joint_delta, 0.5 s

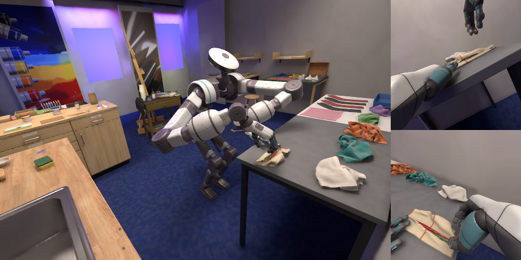R joints 77 65 -26 120 74 -74 38, 690 -286 913, -6 31 -95, 99 16 -1, 40, tips 22 28 153, 30 88 155, 6 88 155. L joints 129 11 -124 134 17 -107 135, 565 -93 745, 45 -7 -89, -89 -4 -45, 35, tips 73 -128 92, 38 -177 119, 6 -190 126. Torso joints 280. Base. Camera 1107 -1068 1407, -72 57 -41, 65 76 -8

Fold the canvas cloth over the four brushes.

R500500500500500500500501t500500501i500500500m500500499 L503509501491495517492499t499500500i500500500m500500500
